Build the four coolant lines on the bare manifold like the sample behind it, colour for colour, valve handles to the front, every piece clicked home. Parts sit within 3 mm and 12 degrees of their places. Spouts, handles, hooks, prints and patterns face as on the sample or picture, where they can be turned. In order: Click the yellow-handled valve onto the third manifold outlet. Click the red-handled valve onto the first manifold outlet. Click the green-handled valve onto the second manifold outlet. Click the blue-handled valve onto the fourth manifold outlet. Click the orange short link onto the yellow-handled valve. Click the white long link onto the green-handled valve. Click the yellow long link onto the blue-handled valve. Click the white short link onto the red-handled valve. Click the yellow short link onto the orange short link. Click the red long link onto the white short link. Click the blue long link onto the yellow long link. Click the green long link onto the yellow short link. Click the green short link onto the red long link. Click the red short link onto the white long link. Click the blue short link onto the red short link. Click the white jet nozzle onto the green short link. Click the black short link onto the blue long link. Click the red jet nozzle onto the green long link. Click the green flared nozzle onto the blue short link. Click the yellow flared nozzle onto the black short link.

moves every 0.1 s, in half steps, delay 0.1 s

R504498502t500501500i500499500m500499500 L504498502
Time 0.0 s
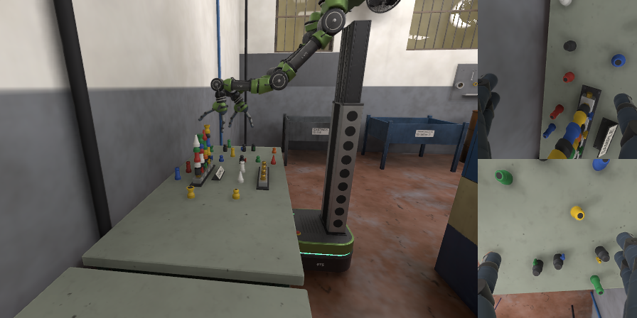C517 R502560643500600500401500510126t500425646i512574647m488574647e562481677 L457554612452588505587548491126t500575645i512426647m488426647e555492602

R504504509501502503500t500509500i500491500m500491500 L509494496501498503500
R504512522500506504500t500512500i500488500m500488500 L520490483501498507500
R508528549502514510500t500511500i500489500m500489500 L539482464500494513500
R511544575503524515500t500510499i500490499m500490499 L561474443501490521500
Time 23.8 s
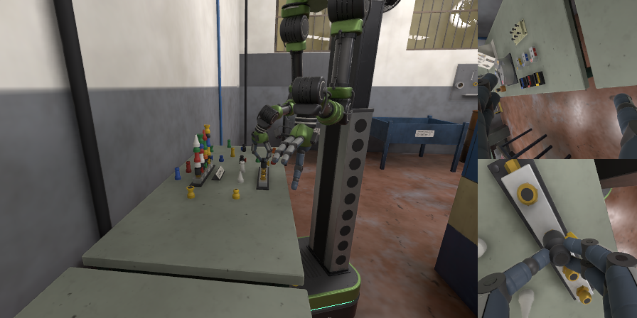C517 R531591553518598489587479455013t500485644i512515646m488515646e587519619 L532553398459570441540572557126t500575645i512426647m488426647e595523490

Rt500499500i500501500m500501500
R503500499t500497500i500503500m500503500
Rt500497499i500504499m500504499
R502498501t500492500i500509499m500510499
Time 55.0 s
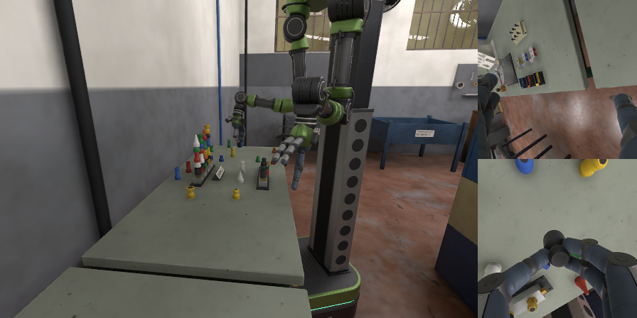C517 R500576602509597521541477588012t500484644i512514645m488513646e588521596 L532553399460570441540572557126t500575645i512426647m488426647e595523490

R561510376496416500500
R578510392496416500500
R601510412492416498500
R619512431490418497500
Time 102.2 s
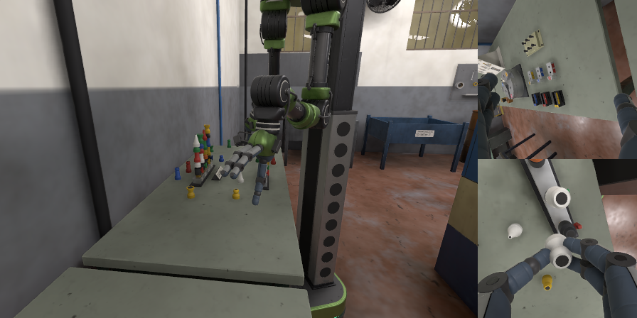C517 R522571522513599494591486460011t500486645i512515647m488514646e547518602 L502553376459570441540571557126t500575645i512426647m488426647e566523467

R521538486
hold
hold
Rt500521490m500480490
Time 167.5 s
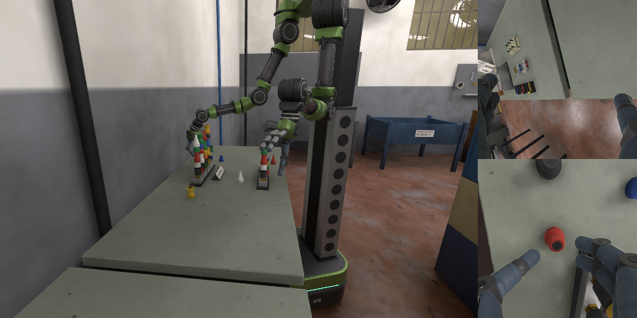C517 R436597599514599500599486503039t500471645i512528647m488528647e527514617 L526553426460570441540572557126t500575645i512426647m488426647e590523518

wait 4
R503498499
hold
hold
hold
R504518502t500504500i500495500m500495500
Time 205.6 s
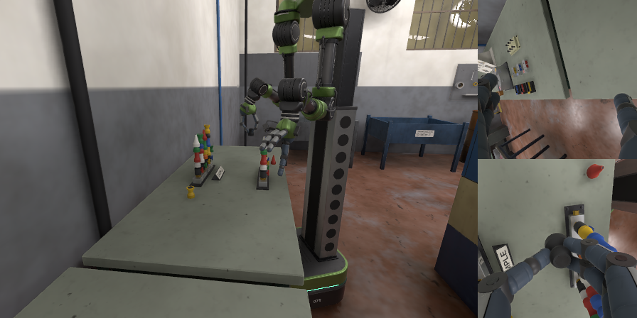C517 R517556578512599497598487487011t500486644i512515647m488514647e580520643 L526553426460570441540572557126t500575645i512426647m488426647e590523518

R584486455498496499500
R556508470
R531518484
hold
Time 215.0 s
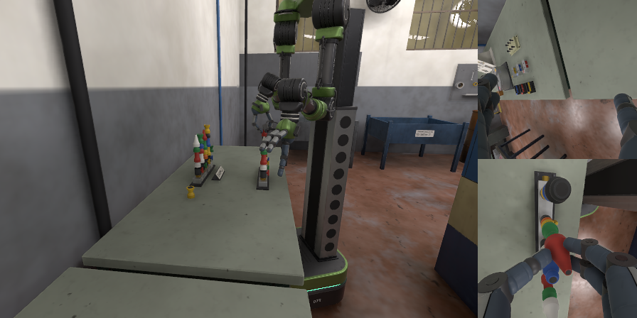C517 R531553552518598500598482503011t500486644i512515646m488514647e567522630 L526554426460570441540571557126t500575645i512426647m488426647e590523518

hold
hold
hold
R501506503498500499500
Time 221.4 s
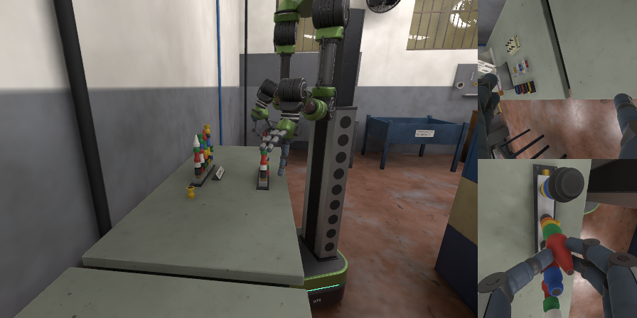C517 R530560552519598498598481503012t500488643i512517646m488516647e568522632 L526554426460570441540571557126t500575645i512426647m488426647e590523518

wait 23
R502500501t500518491i500486495m500485494
Rt500506498i500495499m500495499
Rt500499500i500501500m500501500
Rt500498500i500502500m500502500
Rt500497500i500503500m500503500
R502498501t500496500i500504500m500504500
R501484503t500485501i500513500m500514499
R501466503t500480502i500515500m500516499
R498446508t500484501i500511500m500512499
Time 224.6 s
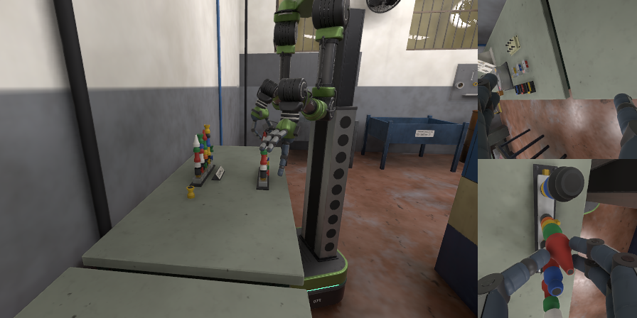C517 R530560552519598498598481503025t500481644i512524647m488522648e568522632 L526554426460570441540571557126t500575645i512426647m488426647e590523518

R494434517500502500500
R477442544500506500500
R460460574502510501500
R440484604502514501500
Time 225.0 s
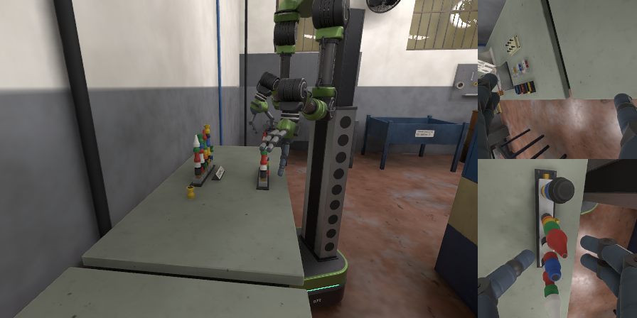C517 R529550554519598497598481502052t500465645i512534647m488534647e568522630 L526554426460570441540571557126t500575645i512426647m488426647e590523518

R428504623502516501500
R422520631502518501500
R419532632501520503500
R417540631503520504500
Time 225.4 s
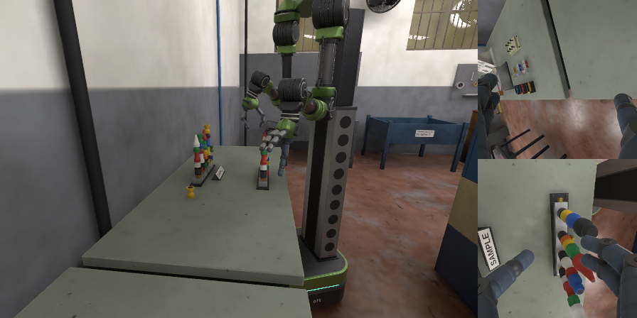C517 R518550572519598496598481494052t500465645i512534647m488534647e574521637 L526554426459570441540571557126t500575645i512426647m488426647e590523518

R416546628503520504500
R416550628503520504500
R416552625503520504500
R415554627503520504500
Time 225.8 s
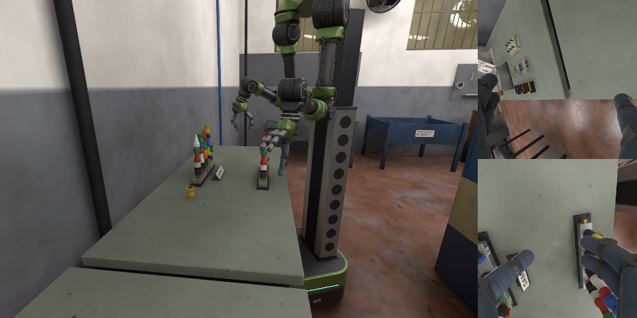C517 R503556593518598495597482483052t500465645i512534647m488534647e582521635 L526553426459570441540572557126t500575645i512426647m488426647e590523518

R415554627503520504500
R415554627501520503500
R415552627502520501500
R415552627504520502500
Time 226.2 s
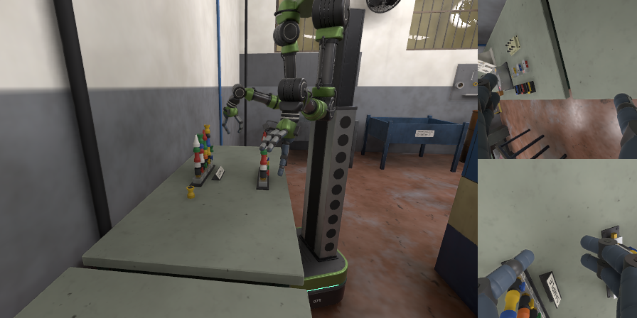C517 R489565613516598493594482472052t500465645i512534647m488534647e580521628 L526553426459570441540572557126t500575645i512426647m488426647e590523518

R415552627504520502500
R415552627503520504500
R415552627503520504500
R415550627503520504500
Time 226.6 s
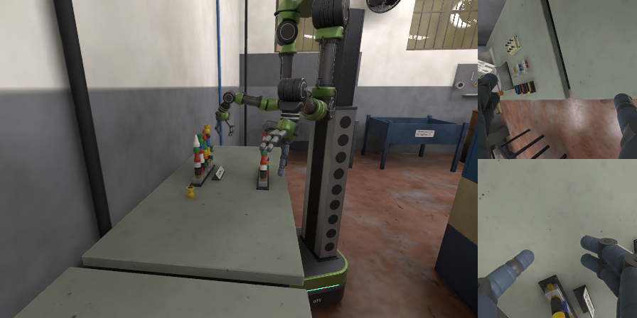C517 R475574633516598492590483461052t500465645i512534647m488534647e568523625 L526554426460570441540571557126t500575645i512426647m488426647e590523518

R415550627504520502500
R415550627504518502500
R417552626504518502500
R425556616504518502500
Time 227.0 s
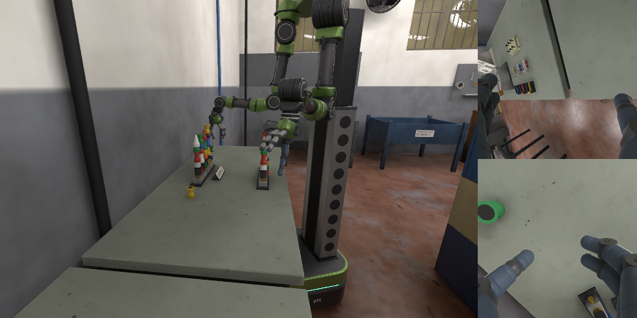C517 R461582654514599491586483451052t500465645i512534647m488534647e552521629 L526553426459570441540572557126t500575645i512426647m488426647e590523518

R435558601504516502500
R453554570
R472546542
R487530516501502503500
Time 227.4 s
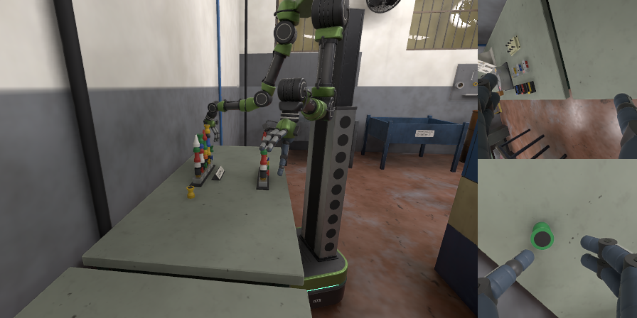C517 R449592671513599491581484443052t500465645i512534647m488534647e536517636 L526553426460570441540572557126t500575645i512426647m488426647e590523518

R497514505
hold
hold
hold
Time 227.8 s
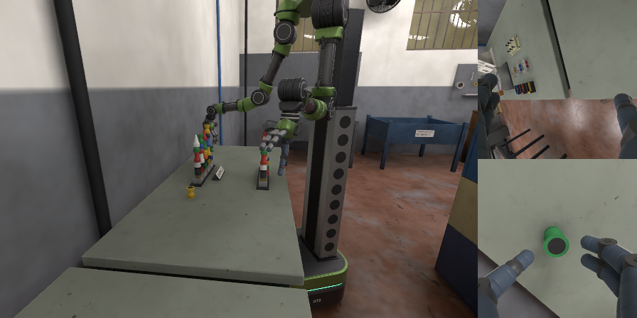C517 R448596673512599491580485443052t500465645i512534647m488534647e533516638 L526553426460570441540572557126t500575645i512426647m488426647e590523518

hold
R500524500t500505501i500494500m500495500
R500546500
R502560501t500505500m500495500
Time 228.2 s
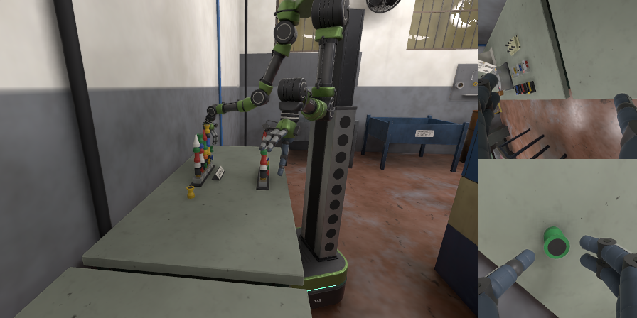C517 R448598673512599491580485443048t500467646i512532647m488532647e533516638 L526553426460570441540572557126t500575645i512426647m488426647e590523518

R502554501502502501500t500506500i500494500m500495500
R502536501t500506500i500494500m500495500
Rt500506500i500494500m500495500
Rt500506500i500494500m500495500
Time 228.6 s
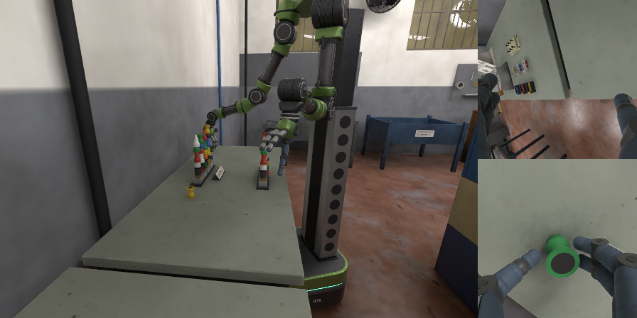C517 R448606673512599492580485442035t500474646i512525647m488526647e529514639 L526553426460570441540572557126t500575645i512426647m488426647e590523518

Rt500506500i500494500m500495500
Rt500506500i500494500m500495500
Rt500506500i500494500m500495500
Rt500506500i500494500m500495500
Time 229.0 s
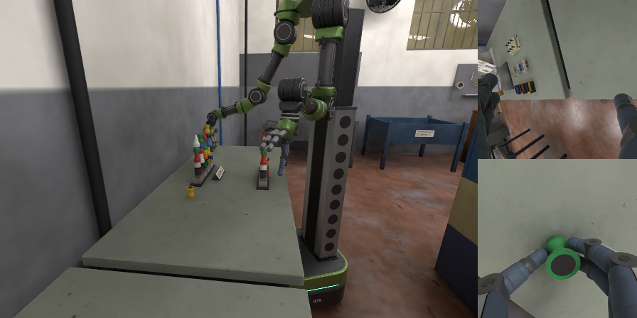C517 R448606673512599492580486442022t500481646i512518647m488521647e529514639 L526553426460570441540572557126t500575645i512426647m488426647e590523518

Rt500506500i500494500m500495500
Rt500501500i500498500m500495500
Rt500502499i500497499m500499500
Rt500511495i500490496m500493497
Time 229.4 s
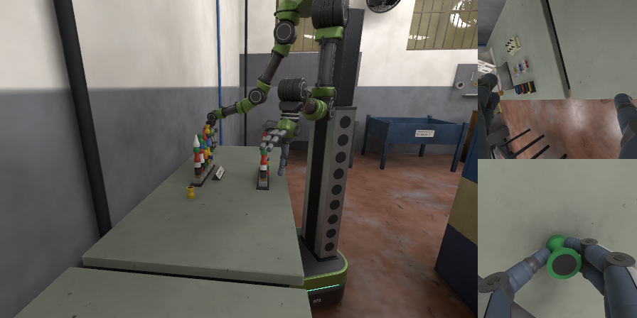C517 R448606673512599492580486442016t500484646i512516648m488517647e529514639 L526553426460570441540572557126t500575645i512426647m488426647e590523518

Rt500520490i500484493m500487494
Rt500520490i500483493m500486494
Rt500517493
Rt500518492m500486494
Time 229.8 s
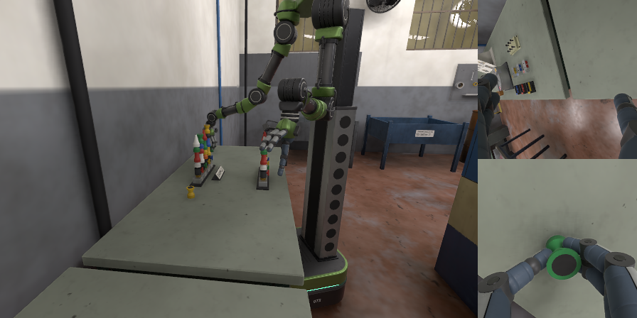C517 R448606673512599492580486442011t500487644i512515647m488516646e529514639 L526553426460570441540572557126t500575645i512426647m488426647e590523518

Rt500518492i500483493m500485494
Rt500521490i500481492m500483493
Rt500523488i500479490m500481491
R503492499
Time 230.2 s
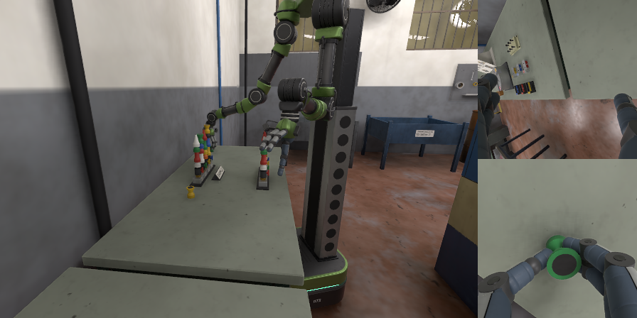C517 R447606673512599492580486442010t500488644i512515647m488516646e529514639 L526553426460570441540572557126t500575645i512426647m488426647e590523518

R504476497m500481492
R506452488500498500500
R516428470500496500500
R529412443500494500500
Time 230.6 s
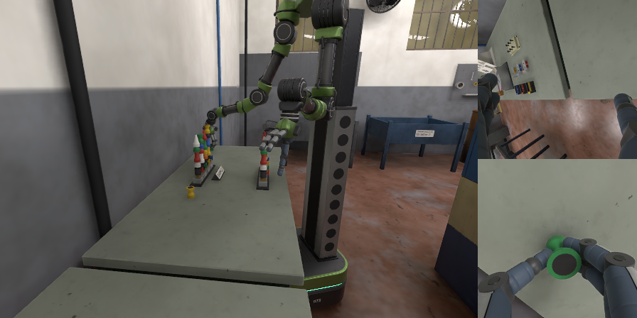C517 R448600672512599492580486442010t500488644i512514647m488516646e533516637 L526553426460570441540572557126t500575645i512426647m488426647e590523518

R544408415500490500500
R553414392500488500500
R559424380500486500500
R563432373498486499500
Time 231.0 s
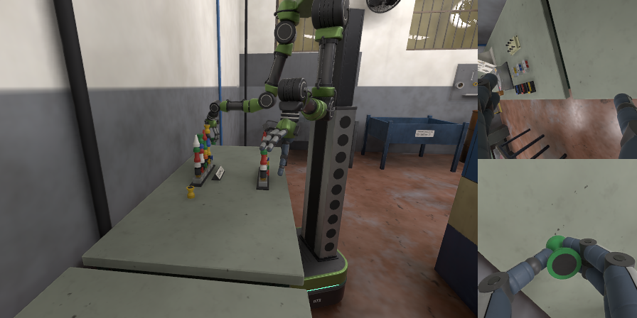C517 R454587659512599493583486446010t500488644i512514647m488516646e544520632 L526553426460570441540572557126t500575645i512426647m488426647e590523518

R565438369499486497500
R565444369499484497500
R566446367499484497500
R568450368498484499500
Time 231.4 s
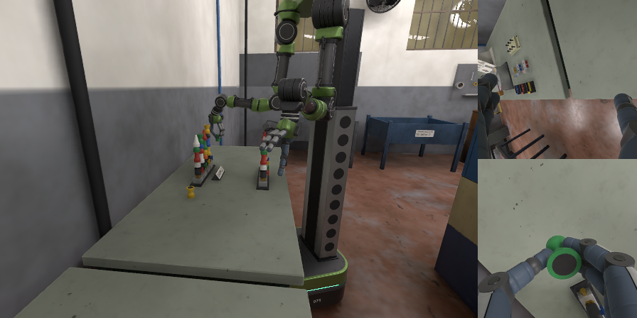C517 R465577638513599495587486454010t500488644i512514647m488516646e558522626 L526553426460570441540572557126t500575645i512426647m488426647e590523518

R568450367498484499500
R568454367498484499500
R567454366499482497500
R567456366499482497500
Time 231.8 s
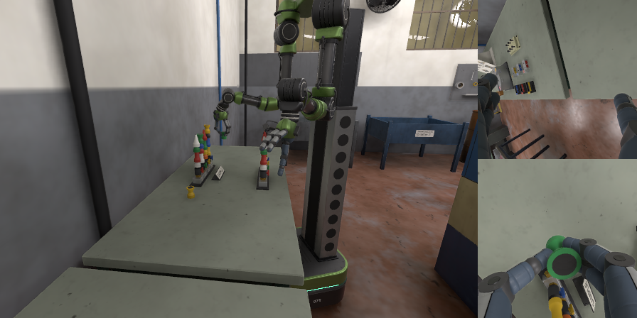C517 R476569616513599496591486462010t500488644i512514647m488516646e568523626 L526553426460570441540572557126t500575645i512426647m488426647e590523518

R567456366498482499500
R567458366498482499500
R569460365498482499500
R569460365499482497500
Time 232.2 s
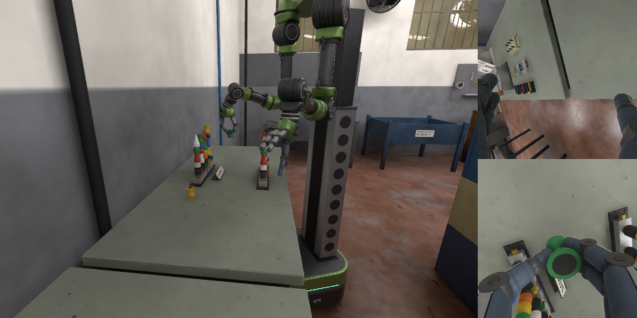C517 R486562594514599498595486471010t500488644i512514647m488516646e571522628 L526553426460570441540572557126t500575645i512426647m488426647e590523518

R571460366499482497500
R573460367499482497500
R575462367498482499500
R579464368498480499500
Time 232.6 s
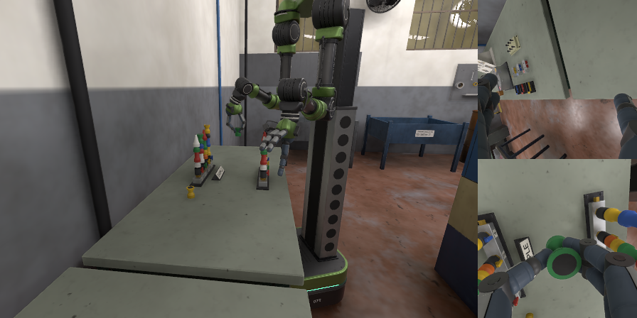C517 R498556573515599500597485481010t500488644i512514647m488516646e567523627 L526553426460570441540572557126t500575645i512426647m488426647e590523518

R584468370498480499500
R592472374501480498500
R598476379501480498500
R600486389501480498500
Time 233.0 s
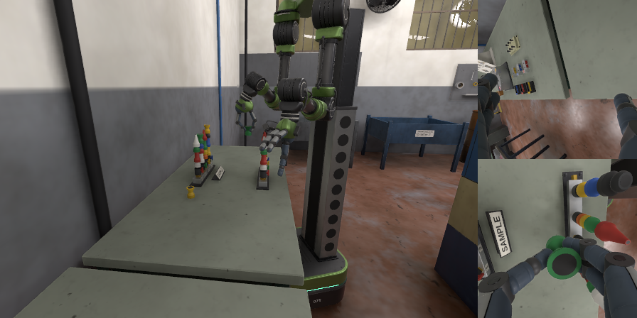C517 R512551552515599502599486492010t500488644i512514647m488516646e563522621 L526554426460570441540571557126t500575645i512426647m488426647e590523518

R596500405498482499500
R579516428498486499500
R557526455498490499500
R532528478
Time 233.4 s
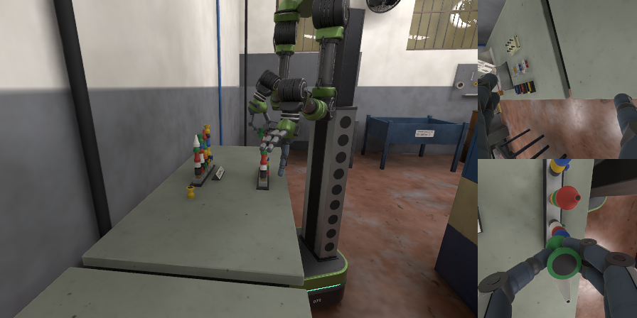C517 R526551537514599503599486501010t500488644i512514647m488516646e561522613 L526554426460570441540571557126t500575645i512426647m488426647e590523518

hold
hold
hold
hold
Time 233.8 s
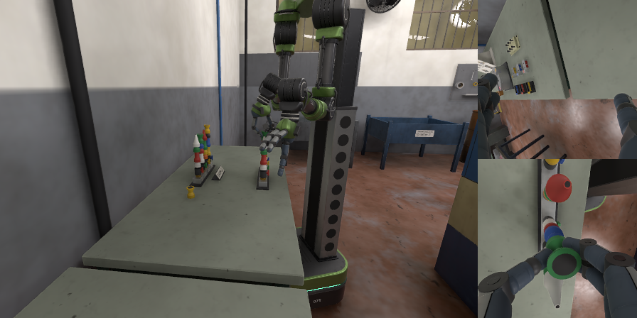C517 R529554535515599503599485503010t500488644i512514647m488516646e562522612 L526554426460570441540571557126t500575645i512426647m488426647e590523518

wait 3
R502500505
hold
hold
R503498504
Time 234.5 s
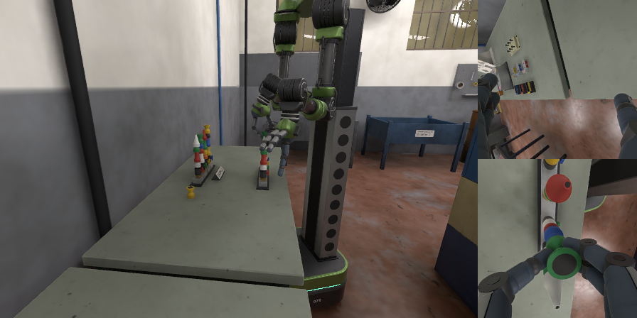C517 R529554535515599503599485503010t500488644i512514647m488516646e562522613 L526554426460570441540571557126t500575645i512426647m488426647e590523518

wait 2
R501506503503500499500
R500514504
R500524504
R501528503
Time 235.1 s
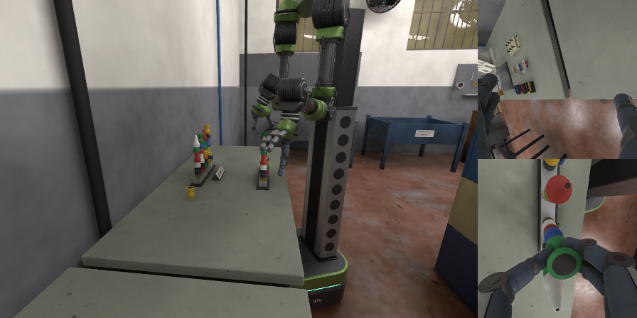C517 R529555535515599504599485503010t500488644i512514647m488516646e562522612 L526554426460570441540571557126t500575645i512426647m488426647e590523518

R501532503
R501534503
R501534503
R501538503
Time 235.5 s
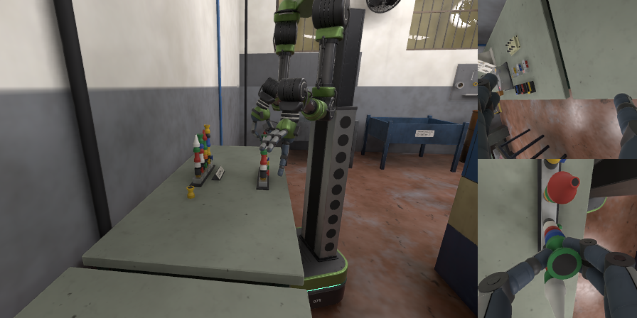C517 R528559535515599504599485503010t500488644i512515647m488516646e562522613 L526553426459570441540572557126t500575645i512426647m488426647e590522518

R500534504
R500532504
R502522505t500520490i500479492m500481492
R502510505t500516493i500482494m500484494
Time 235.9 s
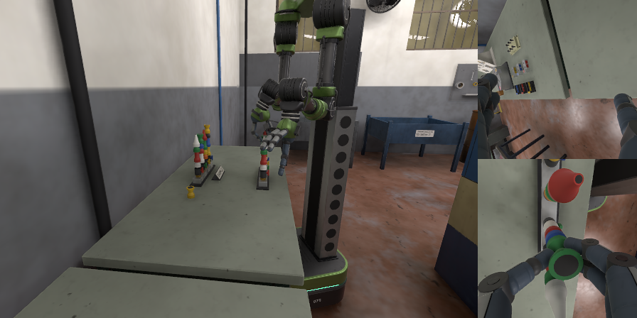C517 R528560535515599504599485503011t500489643i512516646m488517646e562521613 L527553426459570441540572557126t500575645i512426647m488426647e590522518

R502504505t500513495i500484495m500486495
R502498505t500514494
Rt500515494i500483494m500485495
R503498504t500516493
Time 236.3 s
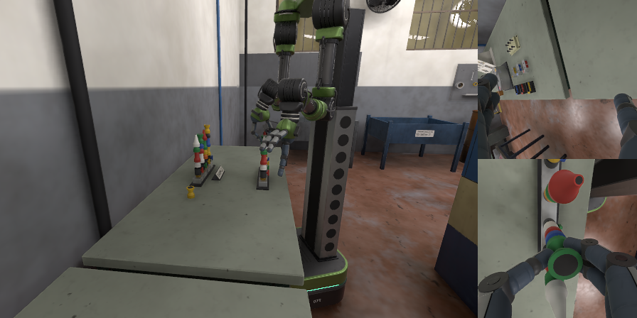C517 R528560535516599505599484503011t500488644i512515647m488517646e562522613 L526554426460570441540571557126t500575645i512426647m488426647e590523518

R503498504t500517492i500483493m500484494
Rt500518491i500482492
hold
Rt500520490i500481492m500483493
Rt500510496i500490497m500491497
Rt500499500i500499500m500499500
R503498504t500498500i500502500m500502500
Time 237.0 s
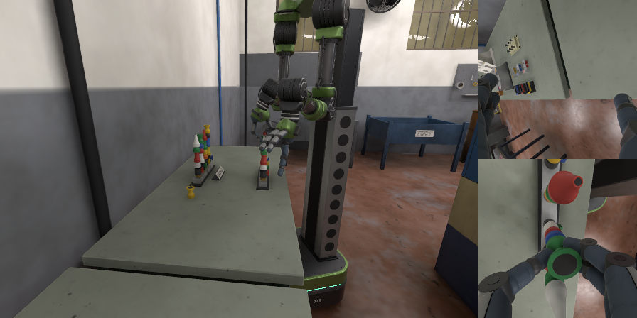C517 R528560535515599505599485503012t500487644i512515647m488517647e562522613 L526554426460570441540571557126t500575645i512426647m488426647e590523518

Rt500497500i500503500m500503500
Rt500497500i500504500m500504500
Rt500491501i500509500m500508500
Rt500482501i500516499m500515499
Rt500483501i500515500m500513500
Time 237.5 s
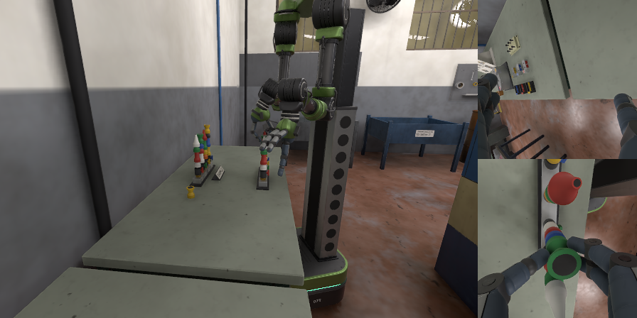C517 R528560535515599505599485503025t500480645i512521647m488523647e562522614 L526554426460570441540571557126t500575645i512426647m488426647e590523518

hold
Ri500504500
Rt500498500m500501500
hold
Rt500499500
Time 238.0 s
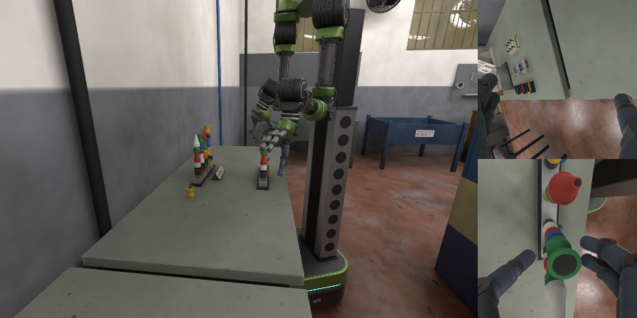C517 R528560535515599505599485503051t500465645i512534647m488534647e562522613 L526554426460570441540571557126t500575645i512426647m488426647e590523518

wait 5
R501490503
R501474503
R501450503
R504424502
R504416502
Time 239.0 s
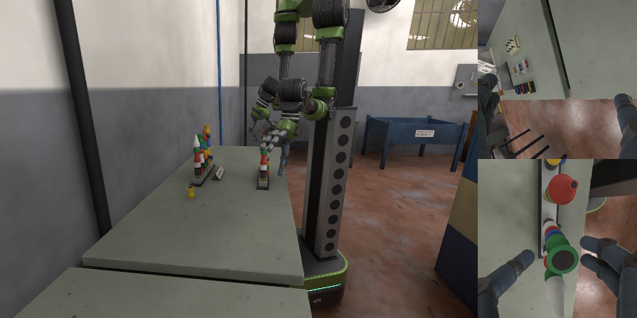C517 R528556535515599504599485503051t500465645i512534647m488534647e562522613 L526554426460570441540571557126t500575645i512426647m488426647e590523518

R502424501
R501446503
hold
hold
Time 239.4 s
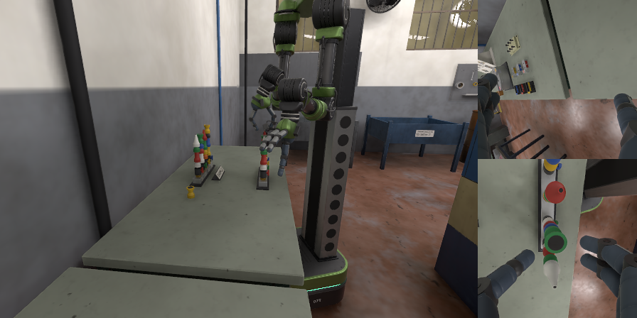C517 R528543535515599504599485503051t500465645i512534647m488534647e560521608 L526554426460570441540571557126t500575645i512426647m488426647e590523518

hold
hold
hold
B500503500
B501510500
